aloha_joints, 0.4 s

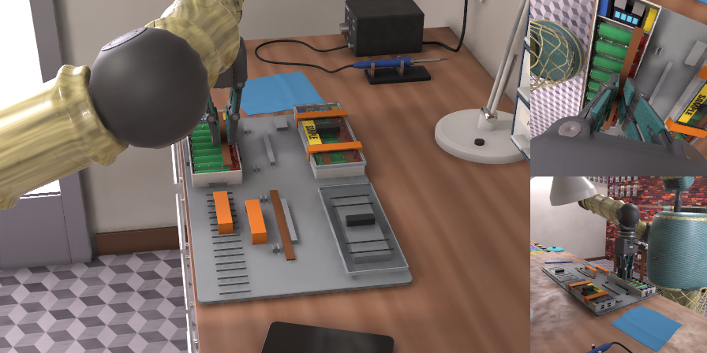R joints 114 7 80 97 -67 -81 -8, 614 223 57, 0 0 -100, 100 6 0, 11. Torso joints 494. Camera 619 -1033 713, 4 86 -51, 100 -6 -2
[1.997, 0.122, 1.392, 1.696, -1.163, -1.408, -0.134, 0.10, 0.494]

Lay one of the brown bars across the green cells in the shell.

[1.990, 0.121, 1.378, 1.702, -1.171, -1.393, -0.131, 0.00, 0.494]
